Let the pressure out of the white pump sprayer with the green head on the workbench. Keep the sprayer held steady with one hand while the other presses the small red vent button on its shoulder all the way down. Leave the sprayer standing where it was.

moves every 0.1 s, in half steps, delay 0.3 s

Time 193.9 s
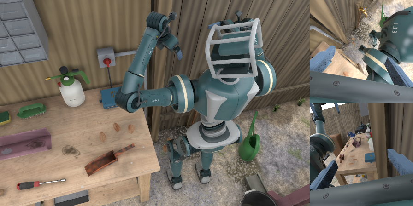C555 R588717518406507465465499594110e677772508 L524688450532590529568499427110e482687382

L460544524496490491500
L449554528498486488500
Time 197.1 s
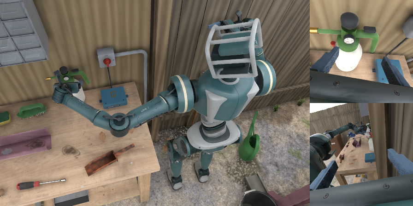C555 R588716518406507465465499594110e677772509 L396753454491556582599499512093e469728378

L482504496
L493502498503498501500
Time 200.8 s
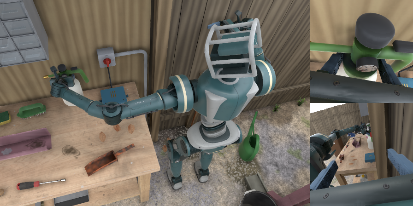C555 R588716518406507465465499594110e676772509 L387760473486553583599500516071e462729393

R471510481500504494460 L516464481502504499500
R452516469498504490464e498496507 L536466459504508500500e518506461
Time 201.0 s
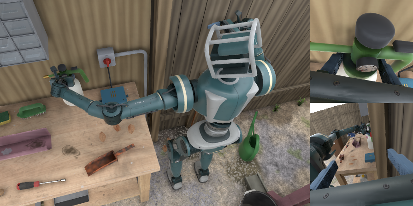C555 R588716518407507465465499594109e676772509 L386760473486553584599500516071e462729393

R438522461497506486500e483486517 L554474439504514500500e530510437
R427526453496506484500 L571484422502518499500e539510428
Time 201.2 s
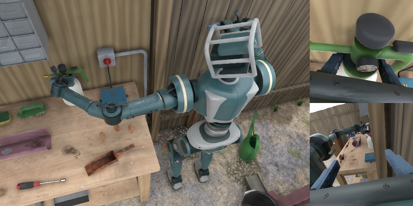C555 R586717517406508466466500594091e676771509 L387758472486553584599500516071e463729391

R420528447497506482500 L580488418502520499500
R418532446496506482500 L588490422503522501500
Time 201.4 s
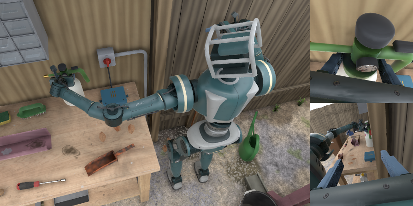C555 R580719513406512468468502595073e674770511 L391756467489552585599500512071e466730385

R419534443496506484500 L593492424503524501500
R421536442497504486500 L598492431502526499500
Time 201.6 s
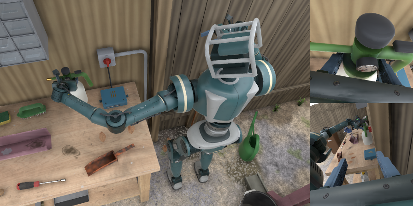C555 R571722508406517469470505595060e670767514 L399755459496553585600499506071e471731377

R422538442497502486500 L603492440502526499500
R424540439497502486500 L610492452502528499500
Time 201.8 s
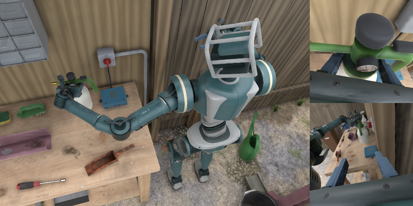C555 R562726502407523471472509596060e664765517 L408755450502553585600500498071e476732369

R426540438495500487500 L616494461502530499500
R429542437496498489500 L619494475502530499500e552514463
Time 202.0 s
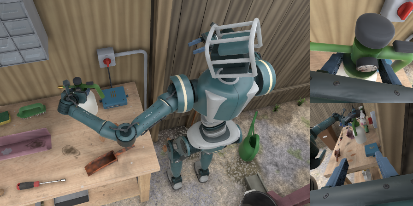C555 R553730496408528472474511596060e657764520 L418755443510552585599499489071e483732363

R431546436496496491500 L620494489502530499500
R432548434497496493500 L620494506503532501500
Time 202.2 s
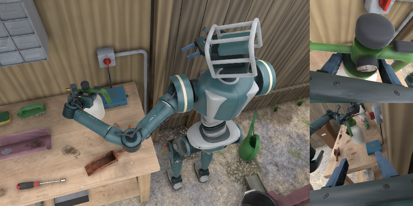C555 R544734490410532472475514596060e648764521 L430755439518552583598500479071e489733358

R436550432497494493500 L617496520500532500500
R439554429498490494500 L608500532500528500500
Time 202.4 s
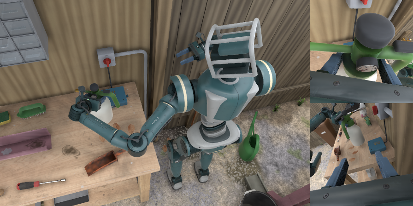C555 R536739483411535470474516595060e639765520 L442755436527552581595500469071e494735355

R444556429499488496500 L600504539501526497500
R450558429499486498500 L584512541502522499500
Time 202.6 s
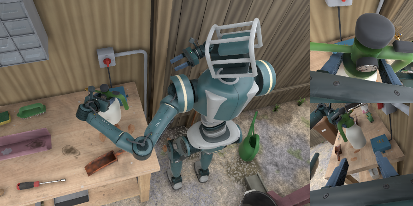C555 R529744476413537468473518595060e631767518 L454755438535552578591501458071e498735353

R456556429500484500500 L565522537499518498500
R465554434501484502500 L539534524
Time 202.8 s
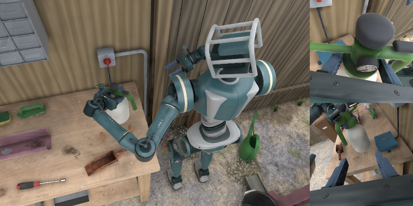C555 R522750468415539464470519593060e624769515 L466756441543552574586500450071e499735352

R474550441500484504500 L519542510499504498500e497514503
R481544449500484506500 L504536500500502500500
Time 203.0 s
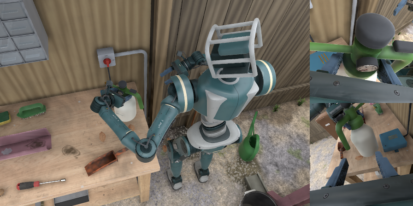C555 R517756460417540460465519592060e620772512 L474758446548552571582501443071e499736352

R486536456502486506500 L501526497
R491528465501488504500 L501512497
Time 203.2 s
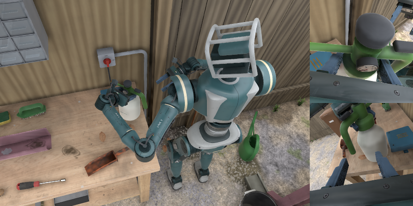C555 R513762453420539455459519589060e617775508 L477763448550552569581500441071e499737353

R495524474501492502500
R497514486501496502500
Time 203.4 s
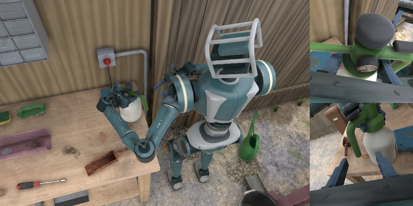C555 R511766448422537450454518587060e615776506 L477767448550552569581500441071e498738353

hold
R500500500
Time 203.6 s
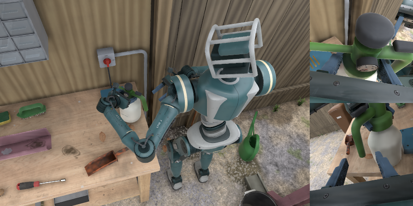C555 R510769445423537447450517585060e615777505 L477767448551552569581500441071e498738353

hold
L499494498502500499500
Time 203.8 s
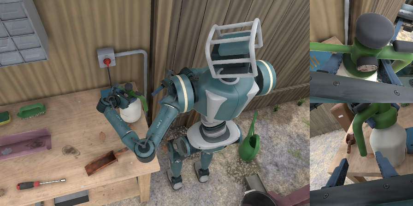C555 R510770443423536447449516584060e615777505 L477767448551552569581500441071e498738353

hold
hold
hold
